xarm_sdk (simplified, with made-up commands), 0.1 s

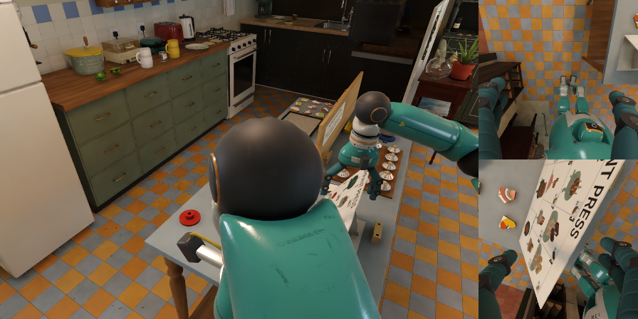R 495 -344 303, 0 0 -100, -86 -50 0, 106, tips 0 -62 146, 12 61 147, -12 61 147. L 486 168 454, 0 0 -100, 0 -100 0, 126, tips 0 75 145, 12 -74 147, -12 -74 147. Base. Camera 417 307 803, 44 -69 -57, -84 -55 1
right.set_servo_cartesian([494.8, -343.9, 303.1, -179.9, 0.0, -59.8])
right.set_gripper_position(713)
right.move_thumb(0.0, -62.2, 145.6)
right.move_index(11.5, 60.7, 147.1)
right.move_middle(-11.5, 60.6, 147.2)
left.set_servo_cartesian([486.0, 168.1, 453.7, 179.9, -0.1, 0.0])
left.set_gripper_position(850)
left.move_thumb(0.0, 75.1, 145.4)
left.move_index(11.5, -74.1, 146.5)
left.move_middle(-11.5, -74.1, 146.5)
base.move(0.0, 0.0, 0.0)

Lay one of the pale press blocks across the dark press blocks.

right.set_servo_cartesian([494.5, -344.2, 303.2, -179.9, 0.0, -59.8])
right.set_gripper_position(714)
right.move_thumb(0.0, -61.7, 145.6)
right.move_index(11.5, 61.1, 147.1)
right.move_middle(-11.5, 61.0, 147.1)
left.set_servo_cartesian([485.5, 167.9, 454.1, 180.0, -0.1, 0.0])
base.move(-5.3, -29.2, 1.3)
